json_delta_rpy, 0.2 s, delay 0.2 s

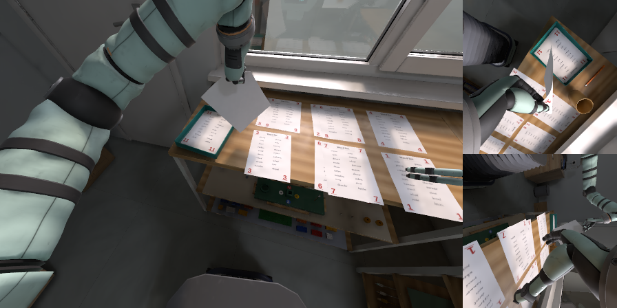R 449 -432 128, 57 0 -82, -1 100 0, 81, tips 13 -19 98, 17 97 99, 3 99 100. L 641 27 264, 83 -25 -50, 48 -14 87, 0, tips 12 -35 105, 14 -45 106, 6 -37 57. Base. Head 6 36. Camera 234 8 453, 59 9 -80, 10 -99 -3

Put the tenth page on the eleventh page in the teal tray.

{"left": {"position": {"x": 17.3, "y": 33.5, "z": 0.3}, "rotation": {"roll": 0.0, "pitch": 0.2, "yaw": -0.6}}}
